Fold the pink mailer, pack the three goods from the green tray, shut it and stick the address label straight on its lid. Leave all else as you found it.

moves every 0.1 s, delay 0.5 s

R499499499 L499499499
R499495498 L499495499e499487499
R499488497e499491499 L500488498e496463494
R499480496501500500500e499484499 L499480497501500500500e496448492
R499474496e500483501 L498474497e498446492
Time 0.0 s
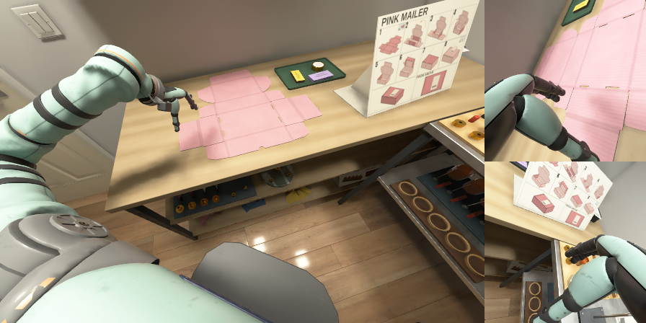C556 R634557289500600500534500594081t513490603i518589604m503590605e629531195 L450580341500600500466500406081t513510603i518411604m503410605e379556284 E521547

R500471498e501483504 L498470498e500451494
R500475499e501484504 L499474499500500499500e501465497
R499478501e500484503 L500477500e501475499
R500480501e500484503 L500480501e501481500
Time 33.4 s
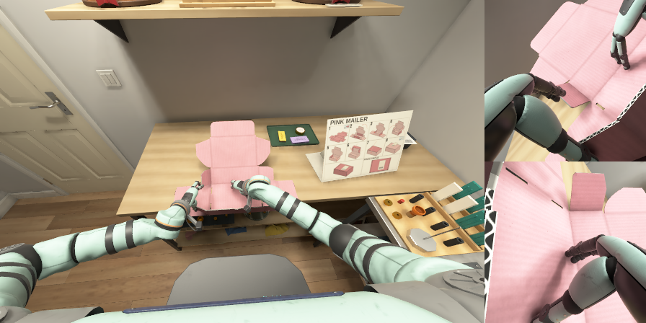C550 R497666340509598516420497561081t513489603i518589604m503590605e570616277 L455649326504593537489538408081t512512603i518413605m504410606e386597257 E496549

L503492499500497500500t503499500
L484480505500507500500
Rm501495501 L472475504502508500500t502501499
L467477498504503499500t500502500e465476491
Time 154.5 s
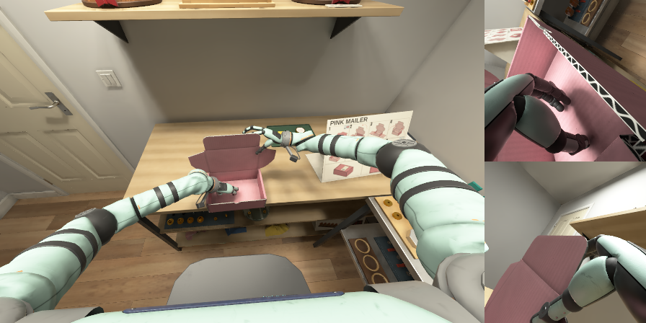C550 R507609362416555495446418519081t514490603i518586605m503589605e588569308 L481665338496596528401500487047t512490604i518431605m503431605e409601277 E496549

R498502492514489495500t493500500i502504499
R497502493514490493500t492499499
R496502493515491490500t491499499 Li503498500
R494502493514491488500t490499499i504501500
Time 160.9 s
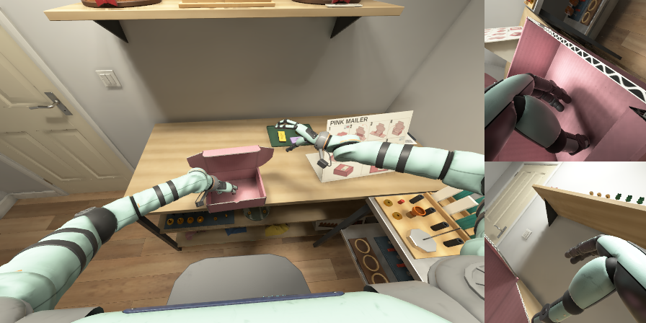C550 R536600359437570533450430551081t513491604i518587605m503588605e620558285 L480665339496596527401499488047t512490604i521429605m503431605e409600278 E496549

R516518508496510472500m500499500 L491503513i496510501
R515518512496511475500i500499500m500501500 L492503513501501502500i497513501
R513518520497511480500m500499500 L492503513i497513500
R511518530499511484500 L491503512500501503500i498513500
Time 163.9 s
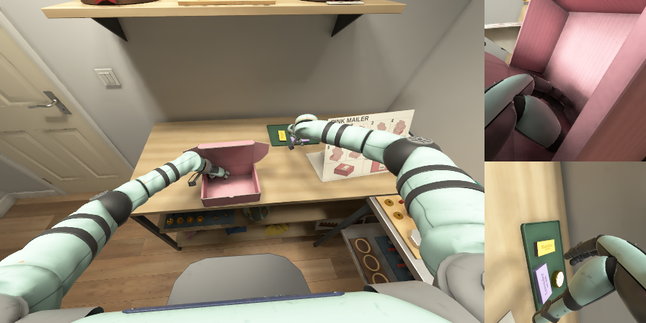C550 R562630394545587522457500590079t513494604i517584605m503585605e592566307 L471664357496596528400498494045t512490604i518433605m503431605e418595286 E496549

R500497500e504507502 Le493510504
Re504508502 Li502491500e493510505
Re505509502 Le493510505
Re505509502 Le492511505
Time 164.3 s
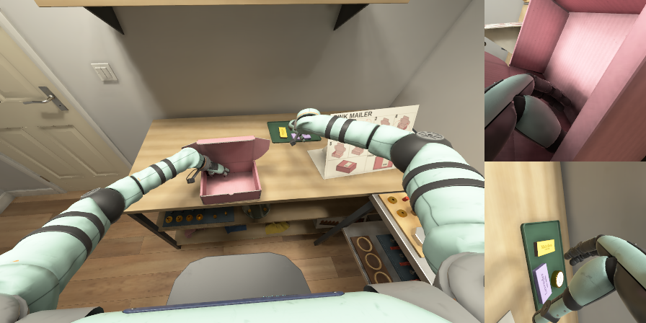C550 R562625393545587522457500590079t513494604i517584605m503585605e594563306 L471658356497596528400498494045t512490604i517433606m503431605e414592286 E496549

Re505510502 Le492512506
R500498499e505510503 Le492512506
Re505510503 Le492512507
Re505511503 Li502495500e492512507
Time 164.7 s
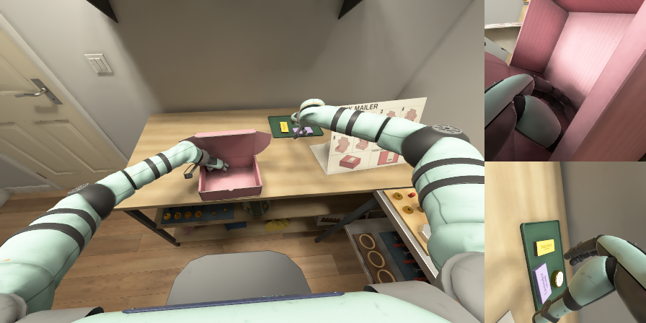C551 R562617392545587522457500590079t513494604i517584605m503585605e596558305 L471651355497596528400498494046t512490604i518431605m503431605e410589285 E496549

Re504512503 L501501499e493512507
Re504511503 L500501499500500502500e494511507
Re503510503 Li502496500e494511507
Re503510504 Le494511508
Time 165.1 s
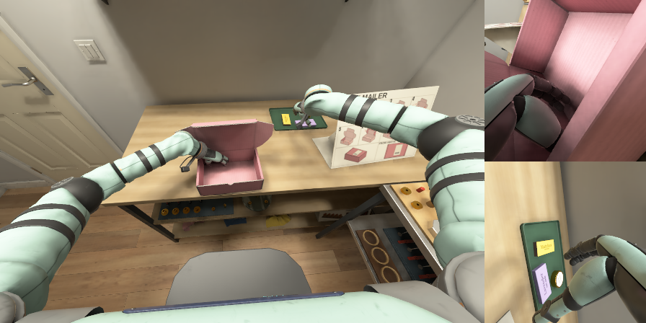C553 R562607389545587522457500590079t513494604i517584605m503585605e599553303 L471641351497596528400498494047t512490604i518430605m503431605e405584284 E496549

Re503512504 Li501497500e494511509
Re503513504 Li501498500e494512509
Re503513504 L500501499e494512509
Re503513505 Le495512509
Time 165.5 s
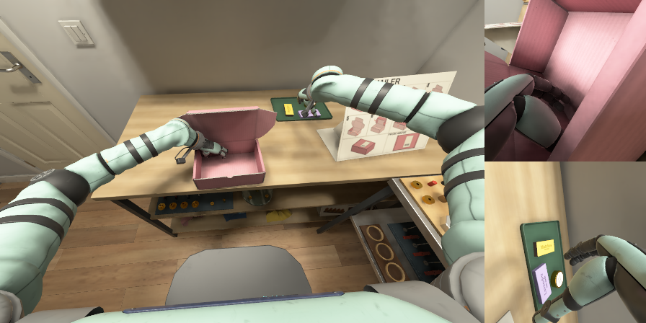C554 R562597385545587522457500590079t513494604i517584605m503585605e602547299 L471631347496596528400498494047t512490604i518429605m503431605e401579282 E496549

Re502513504 Li501499501e495512509
Re502513505 Le495511509
Re502514505 Li501499501e495511509
R500499499e502514505 L500502499i501499500e496512509
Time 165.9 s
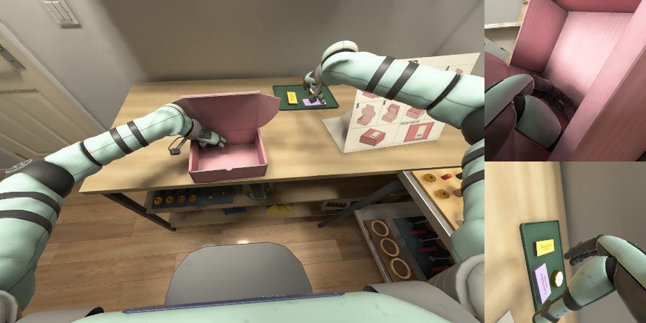C557 R563586380545587522456500590079t513494604i517584605m503585605e605541296 L472620342496596528400498494047t512490604i518429605m503431605e398573280 E496549

Re501514505 Li501500500e496512510
Re501515506 Le496512510
Re501515506 L499502499e496512510
R500499500e500514506 Li501500500e497511510
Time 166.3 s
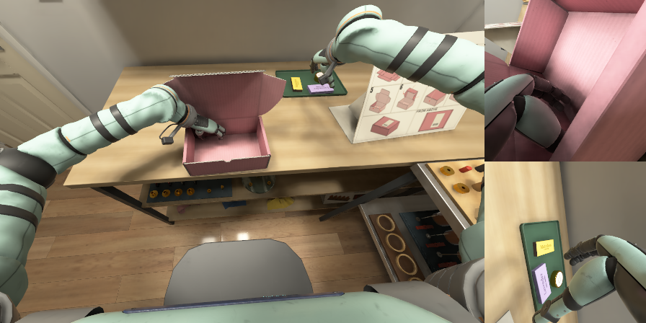C559 R563575374545587522456500590079t513494604i517584605m503585605e607536292 L472609337496596528400498494047t512490604i518430606m503431605e395567278 E496549

Re500513506 Le498510509
R499500499e499511505 L499503499e499509507
Re499510505 Le499507506
Re499509505 Li501501500e500507506
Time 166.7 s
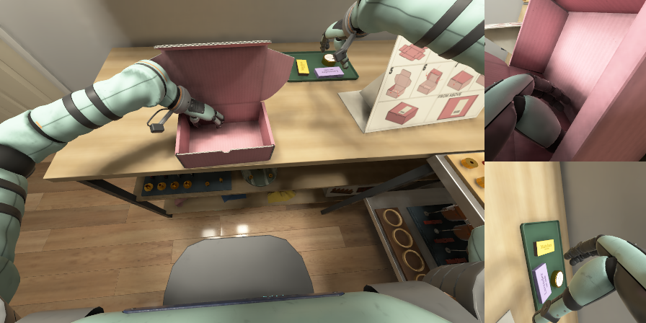C562 R564563368545587522456500590079t513494604i517584605m503585605e609530287 L473597331496596528400498494047t512490604i518430605m503431605e393560276 E496549

Re499508505 Le500507505
R500500500
Re499505504 L499503499e501504503
L499504499e501505503
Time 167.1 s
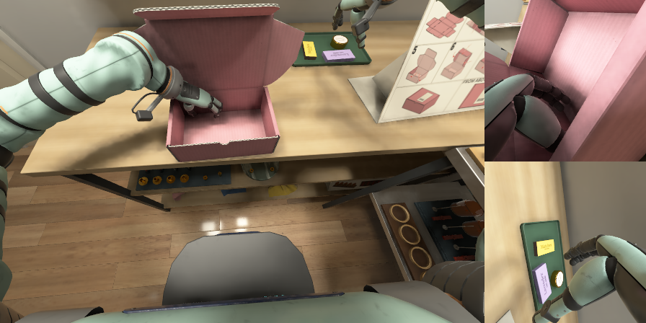C565 R564554363545587522457500590079t513494604i517584605m503585605e610526283 L473588325496596528400498494047t512490604i518430605m503431605e392555274 E496549

Li500502501
L499503499
Li501502501
hold
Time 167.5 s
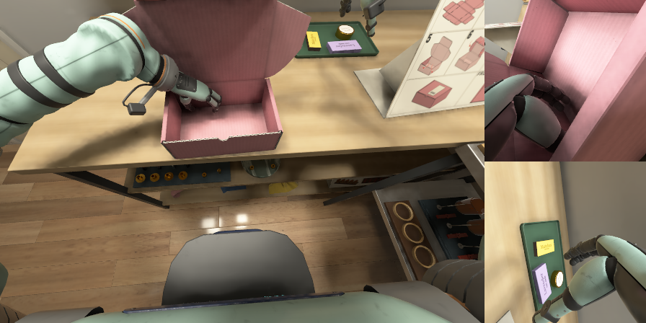C566 R564550360545587522457500590079t513494604i517584605m503585605e610524282 L474584323496596528400498494047t512490604i518430605m503431605e391552273 E496549

hold
hold
R501500498 L500504499
R503500497 L501504498 B502502501
R504499496 L503504496i501501500 B503503502
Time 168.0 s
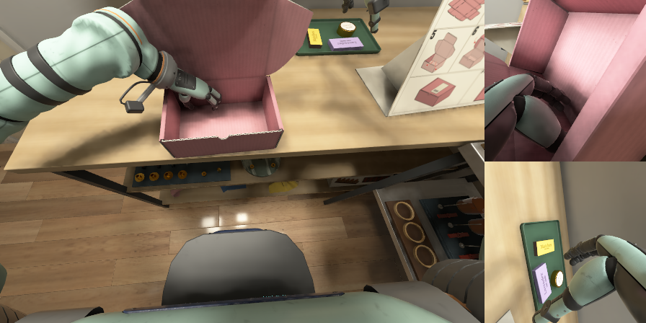C566 R564549360545587522457500590079t513494604i517584605m503585605e610524282 L474582322496596528400498494046t512490604i518431606m503431605e391551273 E496549

R505499496 L504504496500501501500 B504504502
R507499494500501500500 L506504495 B505505502
R509500493 L507504494 B506506503
R510500491499501500500 L509503493 B507507504
R512499490 L510503493500501502500 B508507504
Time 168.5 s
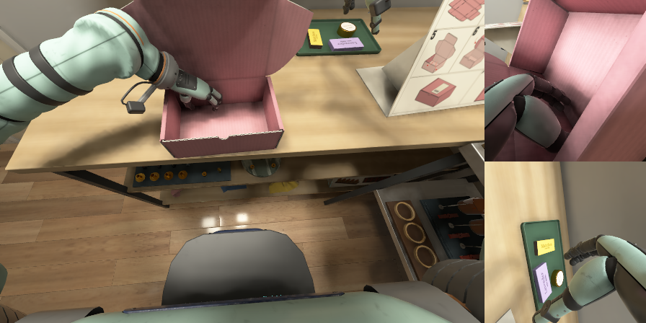C566 R565549359545587522457499590079t513494604i517584605m503585605e611524281 L474582322496596528400498494046t512490604i517432606m503431605e391552274 E496549

R513499490500501500500 L511504492500502501500 B508508504
R514499489 L512504491i501501500 B509509505
R514499487500501500500 L513503490 B510510505
R515499487 L514503490500501502500 B510510505
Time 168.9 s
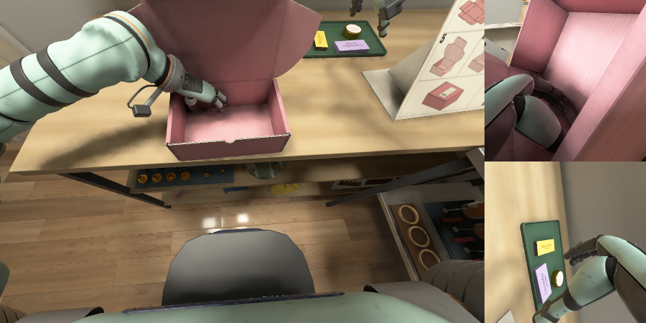C566 R569549356545587522457499590079t513494604i517584605m503585605e614524278 L478583320497596528400498494046t512490604i517431605m503431605e393552275 E496549

R516499487499502500500 L514503490500502502500 B510511506
R517499486 L515503489 B511511506
R517499485500501499500 L515503488500501501500 B511511506
R517499485500501499500 L516503488500502501500 B511512506
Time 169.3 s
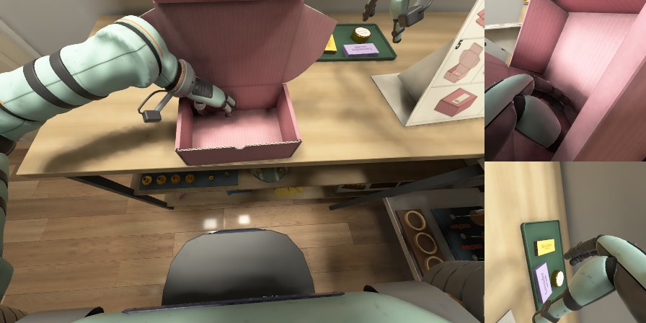C566 R576549352545587521459499591079t513494604i517584605m503585605e619523272 L484583317497596528400498496046t512490604i517432605m503431605e396552277 E496549

R517498485500502500500 L516503488i502501500 B512512506
R516498485 L515503488500501501500 B512512506
R517499486499501500500 L515503488500501501500 B511511506
R517499485499501500500 L514503488500502501500 B511511506
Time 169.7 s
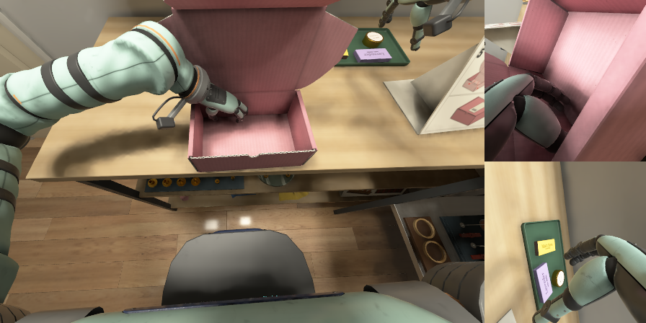C566 R584549346546587520460500592079t513494604i517584605m503585605e624522264 L491583313497596528400498498046t512490604i518431605m503431605e401552280 E496549

R516498485500501500500 L514503488i501502501 B511511506
R515498486500502500500 L513503488 B510511506
R514499487 L512503489500501501500 B510510505
R513498487 L512503489i501504501 B509509505
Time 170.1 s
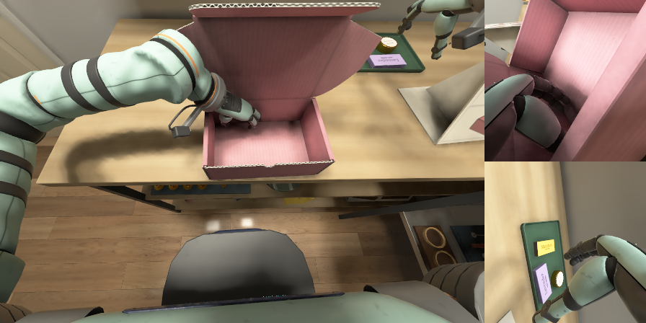C566 R592549340546587519462500593079t513494604i517584605m503585605e628519253 L499583308498596528400498500047t512490604i518431605m503431605e406552283 E496549

R512499489500501500500 L511503491500502502500i502504500 B508508505
R511499489 L510503491i502504500 B508508504
R510499490 L508504492i502504500 B507507503
R508498492499501500500 L506504493i502504500 B506506503
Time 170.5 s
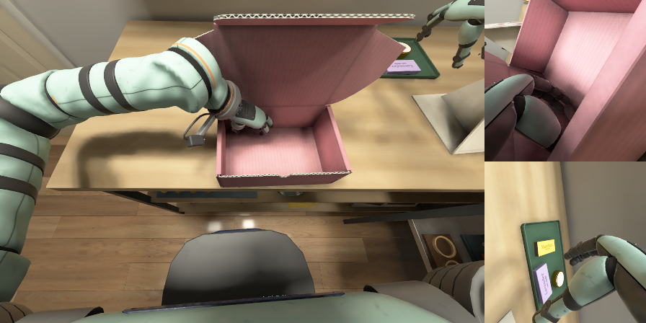C566 R599549334546587518464500593079t513494604i517584605m503585605e630517244 L505583304499596528400498501047t512490604i518429605m503431605e412552286 E496549

R506498492 L505503493 B505505503
R505498494 L504503495500501501500i502505500 B504504502
R504498495 L503503496i502506500 B503503502
R502498496 L501503496 B502502501
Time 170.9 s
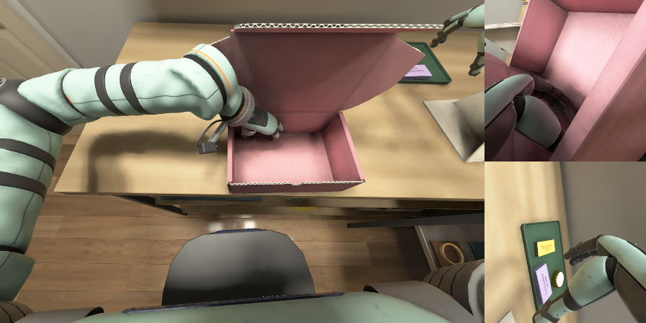C566 R605549329547587518465499594079t513494604i517584605m503585605e630515236 L511583301499596528400498503047t512490604i518430605m503431605e416551289 E496549

Li501506500
R500499499
hold
R499498499 Li501506500
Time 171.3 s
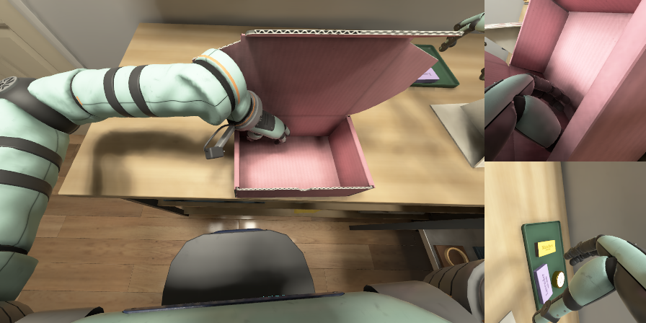C566 R608549327547587517466500594079t513494604i517584605m503585605e630514232 L514583299500596528400499504047t512490604i518430605m503431605e419551290 E496549

hold
Li502506500
hold
Li502507500
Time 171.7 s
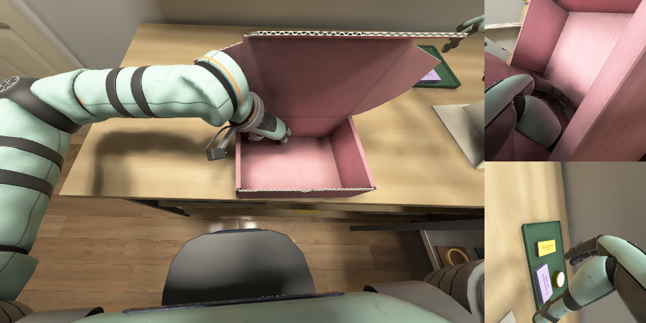C566 R609549326547587517466500594079t513494604i517584605m503585605e629513231 L514583298500596528400499504047t512490604i518431605m503431605e420551290 E496549

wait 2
L499499499500500500500 E496496
E476477
E445448
Li500501500 E417422
E405410
Li499499500 E415419
E443446
